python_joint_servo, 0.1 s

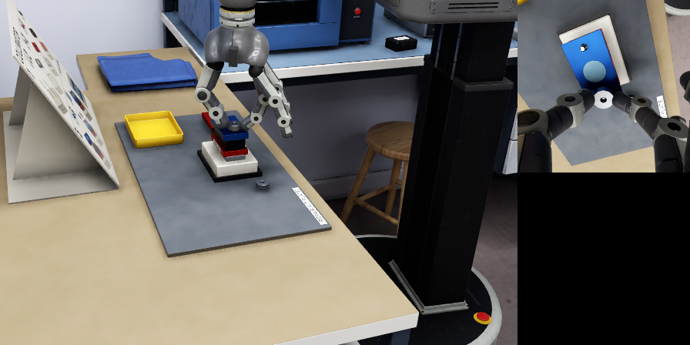R joints -19 45 19 98 -33 46 -127, 538 311 960, 0 0 -100, -96 28 0, 19, tips 0 -23 175, 30 94 177, 0 20 178, -30 96 176. Torso joints 883. Camera 766 1437 1458, -21 -86 -47, -97 22 3
arm.servo_j([-0.329, 0.790, 0.328, 1.715, -0.577, 0.809, -2.217])
arm.gripper.move(0.019)
arm.move_thumb(0.000, -0.023, 0.175)
arm.move_index(0.030, 0.094, 0.177)
arm.move_middle(0.000, 0.020, 0.178)
arm.move_ring(-0.030, 0.096, 0.176)
torso.move(0.883)

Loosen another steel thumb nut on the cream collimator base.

arm.servo_j([-0.328, 0.789, 0.329, 1.714, -0.578, 0.811, -2.223])
arm.gripper.move(0.004)
arm.move_thumb(0.000, -0.021, 0.175)
arm.move_middle(0.000, 0.016, 0.177)
arm.move_ring(-0.030, 0.095, 0.176)
